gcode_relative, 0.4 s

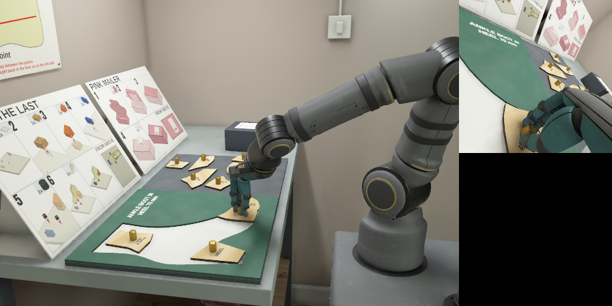R 374 34 851, 6 1 -100, 61 -79 2, 7, tips 12 26 104, 21 46 106, 6 47 105. Base. Camera 179 843 1244, 25 -92 -31, -97 -25 -3

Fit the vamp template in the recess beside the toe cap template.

G91 G1 X-0.1 Y-1.9 Z-2.6 A0.0 B-0.1 C0.8 S0.0
